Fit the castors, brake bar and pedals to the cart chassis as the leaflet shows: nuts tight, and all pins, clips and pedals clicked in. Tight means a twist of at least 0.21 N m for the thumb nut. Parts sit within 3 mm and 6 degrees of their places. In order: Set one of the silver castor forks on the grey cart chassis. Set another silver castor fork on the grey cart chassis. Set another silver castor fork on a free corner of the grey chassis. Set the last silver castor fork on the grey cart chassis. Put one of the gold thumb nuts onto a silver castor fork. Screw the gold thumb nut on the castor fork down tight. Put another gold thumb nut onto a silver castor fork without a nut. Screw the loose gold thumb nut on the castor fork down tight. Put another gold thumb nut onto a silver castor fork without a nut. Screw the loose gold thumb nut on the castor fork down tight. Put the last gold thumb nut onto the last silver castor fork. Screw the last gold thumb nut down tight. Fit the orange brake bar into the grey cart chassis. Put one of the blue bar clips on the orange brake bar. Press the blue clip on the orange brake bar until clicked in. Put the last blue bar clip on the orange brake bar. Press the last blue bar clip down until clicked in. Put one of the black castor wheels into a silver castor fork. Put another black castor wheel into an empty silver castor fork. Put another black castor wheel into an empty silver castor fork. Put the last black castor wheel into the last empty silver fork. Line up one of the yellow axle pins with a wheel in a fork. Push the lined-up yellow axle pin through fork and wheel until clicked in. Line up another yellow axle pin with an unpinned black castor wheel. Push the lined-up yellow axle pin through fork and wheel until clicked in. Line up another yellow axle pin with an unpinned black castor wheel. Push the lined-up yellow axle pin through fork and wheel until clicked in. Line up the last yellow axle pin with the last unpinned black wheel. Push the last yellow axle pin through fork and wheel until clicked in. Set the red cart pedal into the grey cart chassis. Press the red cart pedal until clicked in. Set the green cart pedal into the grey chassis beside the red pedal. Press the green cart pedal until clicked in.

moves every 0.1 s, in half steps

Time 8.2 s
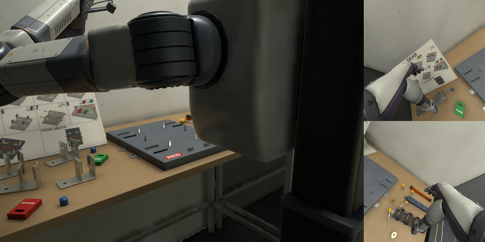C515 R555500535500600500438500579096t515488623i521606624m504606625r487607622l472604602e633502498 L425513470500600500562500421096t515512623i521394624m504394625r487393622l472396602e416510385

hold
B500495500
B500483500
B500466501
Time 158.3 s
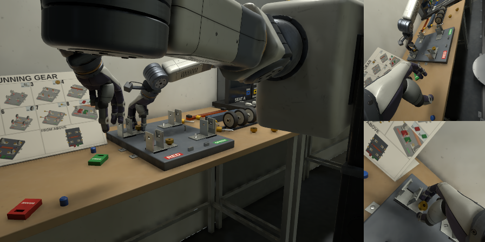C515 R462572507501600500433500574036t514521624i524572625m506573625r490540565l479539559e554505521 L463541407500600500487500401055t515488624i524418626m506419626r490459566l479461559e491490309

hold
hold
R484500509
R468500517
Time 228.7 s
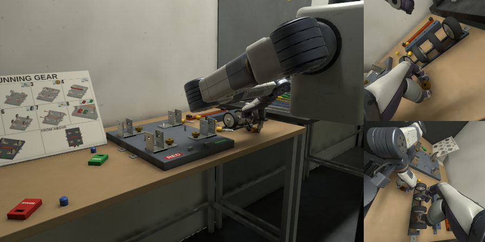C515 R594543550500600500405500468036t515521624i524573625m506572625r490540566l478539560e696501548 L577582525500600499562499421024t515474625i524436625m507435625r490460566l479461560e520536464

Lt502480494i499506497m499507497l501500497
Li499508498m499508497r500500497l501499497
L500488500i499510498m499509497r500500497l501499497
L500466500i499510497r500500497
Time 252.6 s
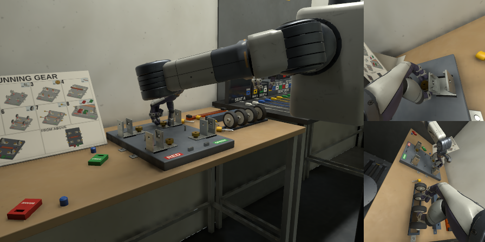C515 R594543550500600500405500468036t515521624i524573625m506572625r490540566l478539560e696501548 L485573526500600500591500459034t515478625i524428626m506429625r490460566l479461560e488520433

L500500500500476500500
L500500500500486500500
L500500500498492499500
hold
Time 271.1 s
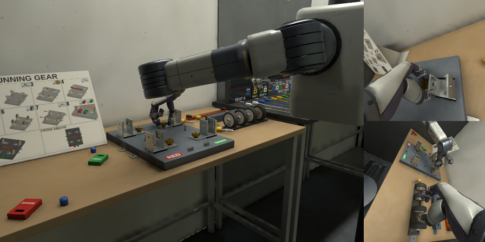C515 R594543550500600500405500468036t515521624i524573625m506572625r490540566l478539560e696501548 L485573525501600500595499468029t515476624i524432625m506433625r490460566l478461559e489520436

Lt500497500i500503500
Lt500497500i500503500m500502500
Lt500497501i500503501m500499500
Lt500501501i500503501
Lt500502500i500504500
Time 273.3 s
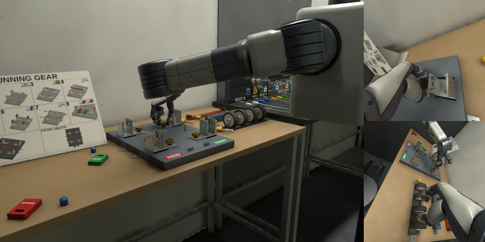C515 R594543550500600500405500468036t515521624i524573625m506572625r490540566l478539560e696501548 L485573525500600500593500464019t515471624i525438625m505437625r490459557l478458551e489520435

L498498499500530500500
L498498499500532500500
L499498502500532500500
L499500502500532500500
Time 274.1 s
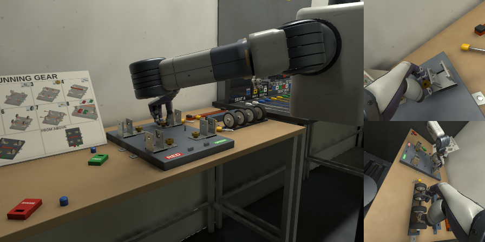C515 R594543550500600500405500468036t515521624i524573625m506572625r490540566l478539560e696501548 L485573525500600500570500429017t522470624i525437625m506439624r490457556l478458551e485518426

L503498504501534498500
L501500503501532498500t492469486
L498500499500526500500
L499500497500518500500t492469487i497513495
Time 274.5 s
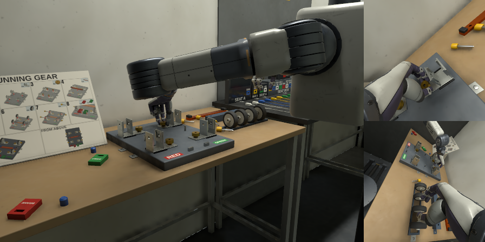C515 R594543550500600500405500468036t515521624i524573625m506572625r490540566l478539560e696501548 L485573526500600500555500417016t522469624i525440625m506437625r490457556l478458551e484518423

L498500499500514500500
L498500499500512500500
L496500498500512500500t490469487m500514494
L496500498500512500500
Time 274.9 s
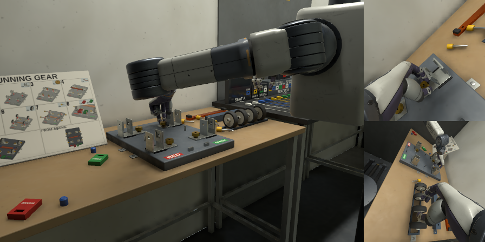C515 R594543550500600500405500468036t515521624i524573625m506572625r490540566l478539560e696501548 L486573526500600500548500412014t519468624i524443624m507436625r490457556l478458551e484518422

L493500496500510500500t490471487i498510496m499516493
L489500494500510500500i498507497
L488500496500510500500
L488498496498510499500
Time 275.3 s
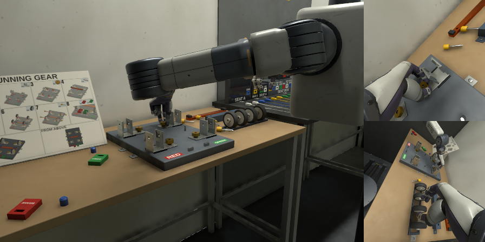C515 R594543550500600500405500468036t515521624i524573625m506572625r490540566l478539560e696501548 L486573526501600501542500409013t519468624i523444624m506436625r490457556l478458551e484518421

L488498496497510501500
L487500495499510502500
L487500495500516500500t490472487m499517492e497490494
L487500495500524500500
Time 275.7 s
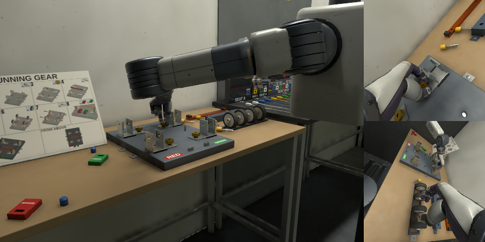C515 R594543550500600500405500468036t515521624i524573625m506572625r490540566l478539560e696501548 L487573526501600500533500406013t519467624i523444624m506436625r490457556l478458551e484518420

L487498495500520500500
L487498495499510502500t488472487i499506498
hold
hold
L498500499500500500500
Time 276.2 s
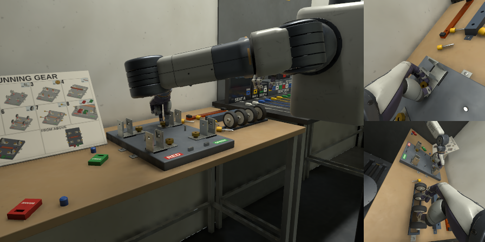C515 R594543550500600500405500468036t515521624i524573625m506572625r490540566l478539560e696501548 L487573526501600500527500404012t520467623i523443624m505436625r490457556l478458551e483517420

hold
hold
Lt487473487m501518491
L500500500500500500500
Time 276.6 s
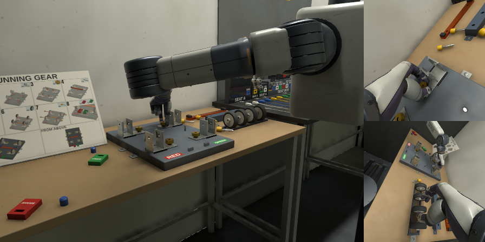C515 R594543550500600500405500468036t515521624i524573625m506572625r490540566l478539560e696501548 L487573526502600501527500404012t519466623i523444624m506436625r490457556l478458551e483517420

hold
Li500503498m497516492
hold
Rt500496500i500504500m500504500 Lt493479491i501501499m498513494
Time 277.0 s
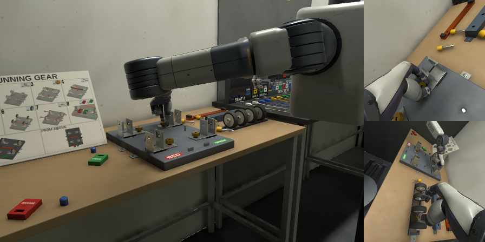C515 R594543550500600500405500468036t515521624i524573625m506572625r490540566l478539560e696501548 L487573526503600502528501404010t517466623i522447622m507435625r490457556l478458551e483517419

L489498499497504505500t496492497i501500500m500506498
Ri500503500 L483498498t500501500i500499501m502500500
L483498498496504507500t499503500i500497501m501498500
L484498496t498505500i500495500m501496500
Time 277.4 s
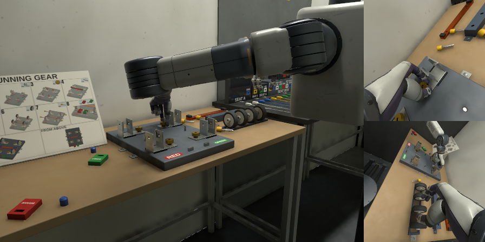C515 R594543550500600500405500468043t514518624i524576625m506576625r490540566l478539560e696501548 L487573526502600501526500404014t520468624i522445623m509434625r490457556l478458551e483517420

Lt496511500i501484501m500490500r500502503l500500502
Lt495512500i501480501m499491500r500502506l500501504
Lt496511500i500482501m498497500r500501505l501502506
Lt498504501i500493501r500500503
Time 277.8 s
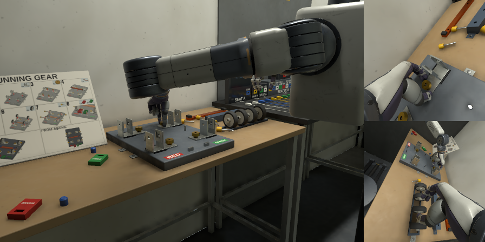C515 R594543550500600500405500468044t514518624i524576625m506576625r490540566l478539560e696501548 L484573525500600500526500404040t515480624i523426625m508425625r490459561l478460555e483517419

Lt500499501i500501501r500500502l500500503
Lr500500502l500500502
Lr500500502
Lr500500502l501501502
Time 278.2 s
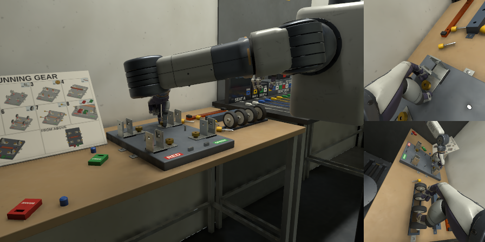C515 R594543550500600500405500468044t514518624i524576625m506576625r490540566l478539560e696501548 L485573525500600500526500404038t515480625i523427625m507427625r490459563l478460558e483517419

Lr500500502
Lr500500502
hold
R499498502 L502498501
R492498507500506500500 L506482501501500498500
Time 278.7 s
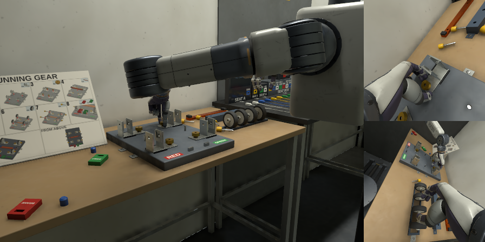C515 R594543550500600500405500468044t514518624i524576625m506576625r490540566l478539560e696501548 L485573525500600500526500404038t515480625i523427625m507427625r490459566l479461560e483517419

R480500517500512500500 L512462499
R462510534500524500500 L510444464501504498500
R443520551500534500500 L506438424500510500500
R429530562500544500500 L502442386500514500500
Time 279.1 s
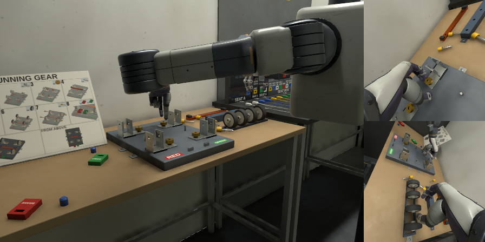C515 R586546557500600499401500485044t514518624i524576625m506576625r490540566l478539560e691501552 L487562517501600500522500403038t515480625i523427625m507427625r490459566l479461560e481513413

R421534564502548501500 L503448370498516499500e491470373
R419540568502550501500 L504456364498516499500e501472367
R419542572502550501500 L505458362498516499500e511470363
R419546572500550500500 L505462362498518499500
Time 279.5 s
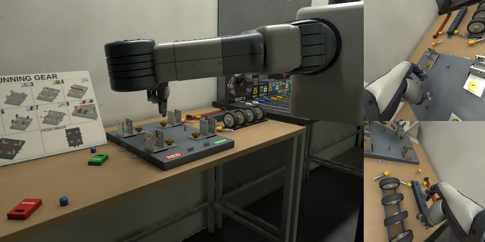C515 R570553571500600499402500518044t514518624i524576625m506576625r490540566l478539560e678502559 L488554490500600500512500401038t515480625i523427625m507427625r490459566l479461560e481508387

R420544570502550501500e417506533 L505464362501518498500
R420544570502550501500 L505466362501518498500
R420544569503550499500 L505468362498518499500
R420546570503550499500 L504468360498518499500
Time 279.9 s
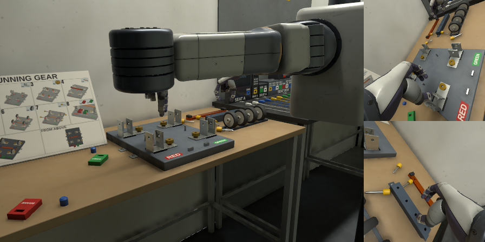C515 R555562584500600499413501549044t514518624i524576625m506576625r490540566l478539560e661504565 L489547464500600500500500400038t515480625i523427625m507427625r490459566l479461560e489504361

R420546569502548501500 L505470362498518499500
R422548570502548501500 L503470361498516499500
R428546564502546501500 L505474367498516499500
R444536550503536499500 L503482393500514500500
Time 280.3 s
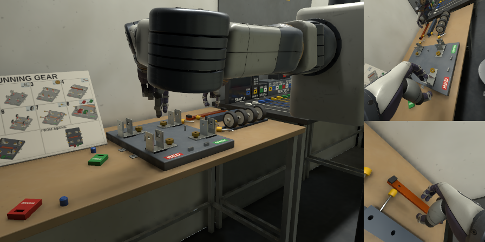C515 R540571597500600499432501573044t514518624i524576625m506576625r490540566l478539560e641509567 L489541438500600500490500401038t515480625i523427625m507427625r490459566l479461560e506501339

R463526532503524499500e444510495 L504490425500510500500
R481516519502512501500e470500497 L501494460
R490510510502506501500e488500498 L501498480498502499500
L499500493
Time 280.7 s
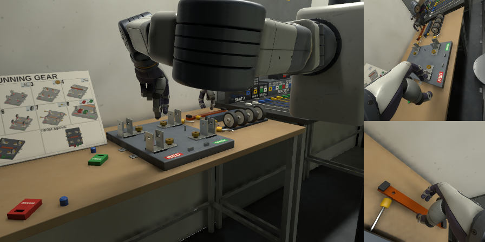C515 R536574600500600500438500579044t514518624i524576625m506576625r490540566l478539560e633511566 L490540430500600500486500401038t515480625i523427625m507427625r490459566l479461560e514499332

hold
R500500500500500500500
hold
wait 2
Lt500502501i500496501m499503499
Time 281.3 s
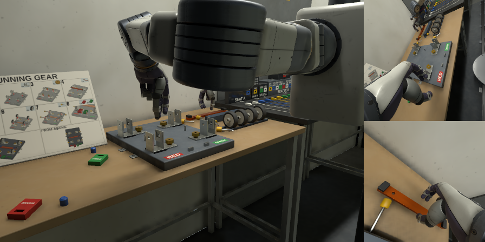C515 R536574600500600500438500579044t514518624i524576625m506576625r490540566l478539560e633511566 L490540430500600500486500401038t515480625i523427626m507427625r490459566l479461560e515499332

Lt500512502i498486502m498516489
Lt500523500i495475500m499527471
Lt500528498i493473497m500523461
Lt500522497i494482496m501513466
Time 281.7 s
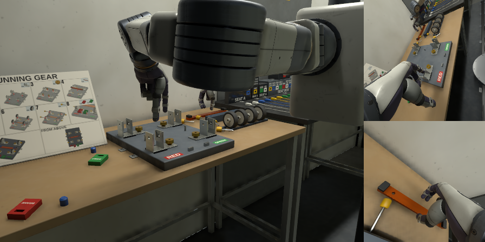C515 R536574600500600500438500579044t514518624i524576625m506576625r490540566l478539560e633511566 L490540430500600500486500401063t515505625i518399625m506455590r490459566l479461560e515499332

hold
Lm500502492
Lm500500494
hold
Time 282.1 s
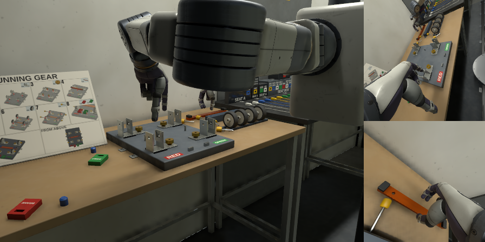C515 R536574600500600500438500579044t514518624i524576625m506576625r490540566l478539560e633511566 L490540430500600500486500401072t515512623i515395623m506457576r490459566l479461560e515499332

hold
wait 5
R499512502
R499524502
R500534500
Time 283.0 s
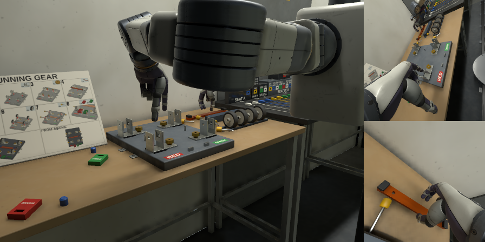C515 R536576601500600500438500579044t514518624i524576625m506576625r490540566l478539560e632512566 L490540430500600500486500401072t515512623i515395623m506456574r490459566l479461560e515499332

R500536500
R500530500
R500518500
R500508500
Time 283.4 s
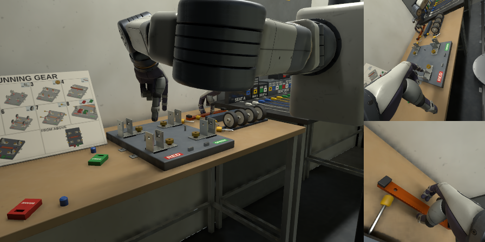C515 R536582601500600500438500579044t514518624i524576625m506576625r490540566l478539560e632515566 L490540430500600500486500401072t515512623i515395623m506456574r490459566l479461560e515499332

R500504500
hold
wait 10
Rt501503500i500498500m500498500
Rt501505500i500495500m500495500
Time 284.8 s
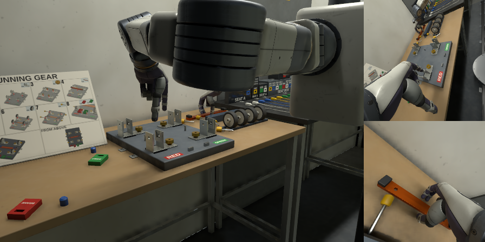C515 R536582601500600500438500579043t515518624i524576625m506576625r490540566l478539560e631515566 L490540430500600500486500401072t515512623i515395623m506456574r490459566l479461560e515499332

hold
Rt500504500i500495500m500495500
Rt500503500i500495500m500495500
Rt500503500i500495500m500495500
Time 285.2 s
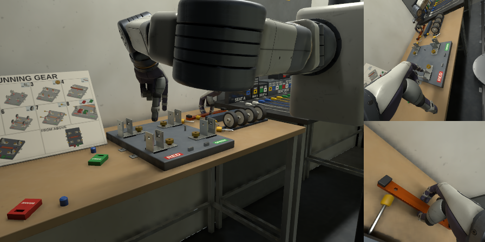C515 R536582601500600500438500579031t515523624i524570625m506569625r490540566l478539560e631515566 L490540430500600500486500401072t515512623i515395623m506456574r490459566l479461560e515499332

Rt500503500i500495500m500495500
Rt500503500i500495500m500495500
Rt499500500i500495500m500495500
Rt500506499i499497499m500497499l501500499
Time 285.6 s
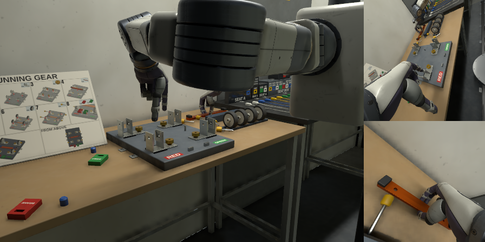C515 R536582601500600500438500579025t515524624i524565626m506565626r490540566l478539560e631515566 L490540430500600500486500401072t515512623i515395623m506456574r490459566l479461560e515499332

Rt501519495i498492497m500493496r500500497l501500497
Rt503531489i498488495m499488494
Rt503530489i498487495m499487494r500500497
R500484500t503530489i498485495m499486494r500500497l501500497
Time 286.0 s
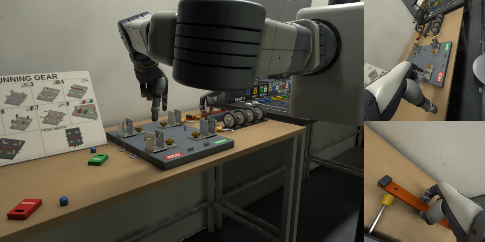C515 R536582600500600500438500579022t515527624i523564625m506564625r490540563l479539557e631515566 L490540430500600500486500401072t515512623i515395623m506456574r490459566l479461560e515499332

R499464497
R492432485r500500497
R483406464r500500497l500500498e500454504
R468394436
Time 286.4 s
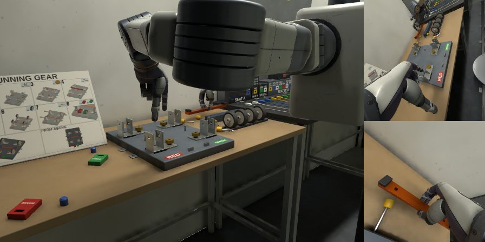C515 R535572598500600500438500579022t515527624i523564625m506564625r490540560l479539554e632510566 L490540430500600500486500401072t515512623i515395623m506456574r490459566l479461560e515499332

R459406410r500501497l500500498
R451426392498500499500
R447442383e444474491
R445456378r500501499l500501499e435476486
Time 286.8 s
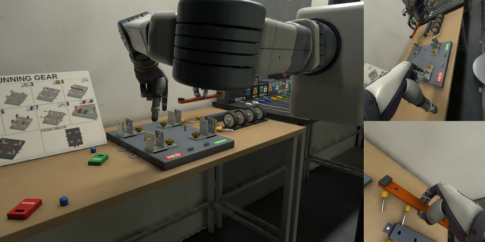C515 R526556579500600500438500579022t515527624i523564625m506564625r490541557l479539552e625504566 L490540430500600500486500401072t515512623i515395623m506456574r490459566l479461560e515499332

R442466374e426482481
R442476374e418490475
R441482372r499501499l500501499e415490468
R442490370e410494461
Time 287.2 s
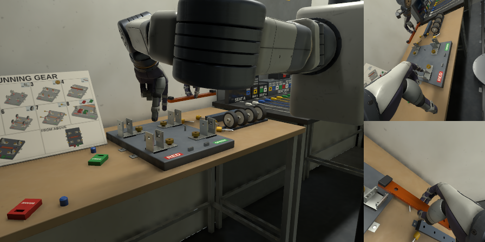C515 R515551554500600500438500579022t515527624i523564625m506564625r490541556l478541551e610501561 L490540430500600500486500401072t515512623i515395623m506456574r490459566l479461560e515499332

R442496370e409496454
R441504372e408502447
R442508374e408504440
R441516372e408508431 Le498506499
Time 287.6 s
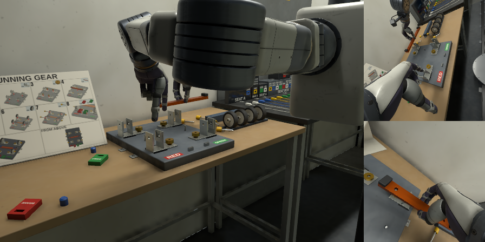C515 R503551529500600500438500579022t515527624i523564625m506564625r490542556l478541551e592501551 L490540430500600500486500401072t515512623i515395623m506456574r490459566l479461560e515499332

R443524372e413510424
R446536376e419520418 Le498512499
R448546384499500502500e429526417
R460552409e447542429
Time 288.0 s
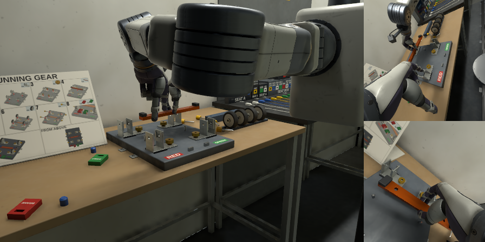C515 R492558505500600500438501579022t515527624i523564625m506564625r490542556l478541551e575504535 L489540430500600500486500401072t515512623i515395623m506456574r490459566l479461560e514501332

R474552443e468554449
R488538476e488544476
R498522492 L502500501
R499506497
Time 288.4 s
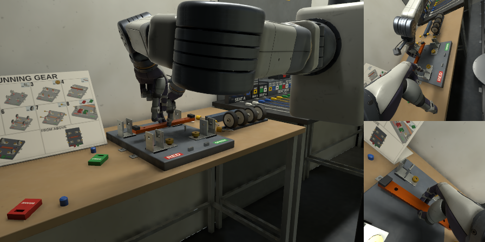C515 R489566497500600499439500579022t515527624i523564625m506564625r490542556l478541551e571512528 L490541430500600500486500401072t515512623i515395623m506456574r490459566l479461560e514500332

hold
hold
hold
hold
hold
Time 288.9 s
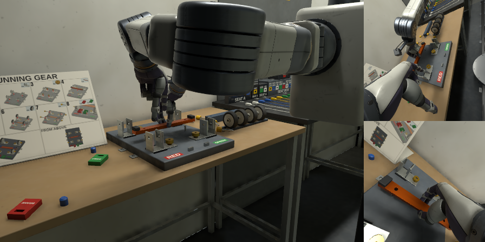C515 R489566497500600499438500579022t515527624i523564625m506564625r490542556l478541551e571512528 L490540430500600500486500401072t515512623i515395623m506456574r490459566l479461560e514500332

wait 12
Rt502529489i499485495r500501500l500501500
hold
hold
hold
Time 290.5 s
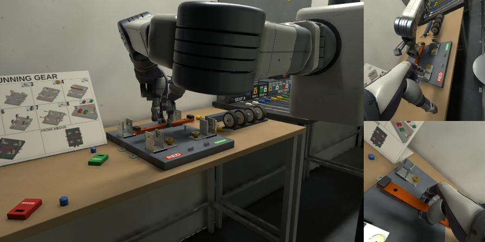C515 R489566497500600499438500579022t514527624i524564625m506564625r490543556l478542551e571512528 L490540430500600500486500401072t515512623i515395623m506456574r490459566l479461560e514500332

hold
R503500499
R504502497501498498500
R504506497
R503508499
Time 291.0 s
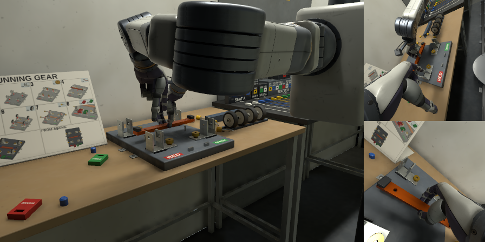C515 R489567497501600500438501578022t514527624i524564625m506564625r490543556l478542551e571513528 L490540430500600500486500401072t515512623i515395623m506456574r490459566l479461560e514500332

R502510501
R500510500
R500510500
R500510500
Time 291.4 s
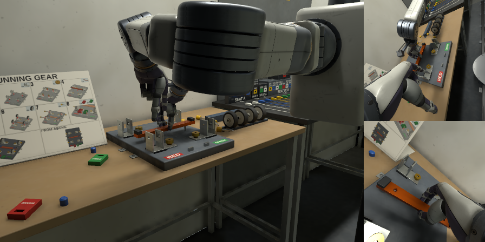C515 R489569497501600500438501578022t514527624i524564625m506564625r490543556l478542551e571514528 L490540430500600500486500401072t515512623i515395623m506456574r490459566l479461560e514500332

R500510500
R500512500
R500512500
R500514500
